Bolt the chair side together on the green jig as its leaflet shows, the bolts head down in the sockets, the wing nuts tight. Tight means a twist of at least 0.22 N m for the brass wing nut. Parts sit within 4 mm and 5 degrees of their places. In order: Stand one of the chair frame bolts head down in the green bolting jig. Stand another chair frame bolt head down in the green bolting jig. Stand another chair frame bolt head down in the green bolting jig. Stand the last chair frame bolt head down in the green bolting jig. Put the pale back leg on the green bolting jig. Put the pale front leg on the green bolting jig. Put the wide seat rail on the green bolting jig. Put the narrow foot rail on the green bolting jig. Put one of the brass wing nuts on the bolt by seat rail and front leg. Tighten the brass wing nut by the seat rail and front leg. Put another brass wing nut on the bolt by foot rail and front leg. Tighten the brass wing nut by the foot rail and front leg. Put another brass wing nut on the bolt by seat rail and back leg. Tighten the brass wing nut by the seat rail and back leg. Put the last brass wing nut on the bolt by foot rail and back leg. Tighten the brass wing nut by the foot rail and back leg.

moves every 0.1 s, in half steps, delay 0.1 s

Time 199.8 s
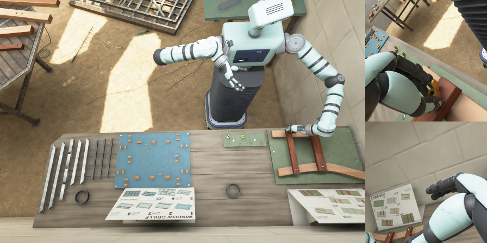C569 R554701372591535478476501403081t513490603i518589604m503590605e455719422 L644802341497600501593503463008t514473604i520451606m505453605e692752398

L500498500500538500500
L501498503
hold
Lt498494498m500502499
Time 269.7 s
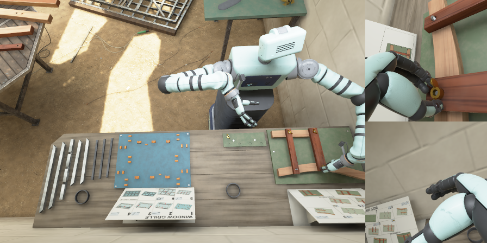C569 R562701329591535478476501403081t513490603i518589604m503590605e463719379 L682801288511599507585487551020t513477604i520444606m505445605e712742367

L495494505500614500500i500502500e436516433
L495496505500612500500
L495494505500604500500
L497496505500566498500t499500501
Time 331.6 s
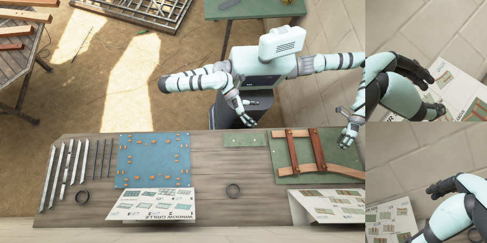C569 R562701330591535478476501403081t513490603i518589604m503590605e463719379 L674750308476582448534558574030t513482605i520439605m505439605e724727414

hold
hold
hold
hold
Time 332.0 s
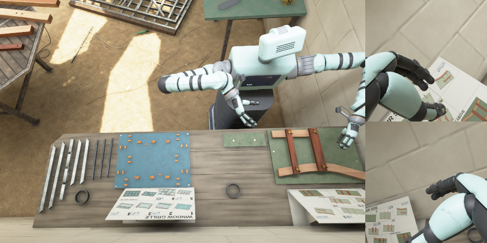C569 R562701329591535478476501403081t513490603i518589604m503590605e463719379 L674750308476582448534557574030t513482605i520439605m505439605e724727414

hold
hold
hold
hold
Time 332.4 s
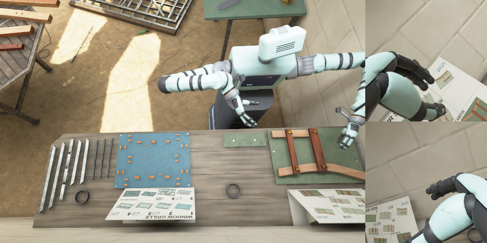C569 R562701330591535478476501403081t513490603i518589604m503590605e463719379 L674750308476582448534557574030t513482605i520439605m505439605e724727414

done
